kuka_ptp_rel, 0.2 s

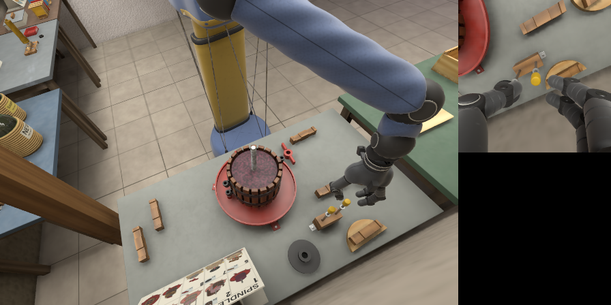R joints 91 9 -124 55 -62 14 87, 993 -95 953, 7 -5 -100, 59 81 0, 38, tips 0 -31 177, 15 30 178, -15 29 178. Torso joints 896. Base. Camera 1077 -494 1631, -54 18 -82, 47 88 -11

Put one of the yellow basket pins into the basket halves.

PTP_REL {A1 -1.15, A2 -0.19, A3 -0.04, A4 -0.74, A5 0.60, A6 -0.49, A7 -0.23}
GRIP(37.9)
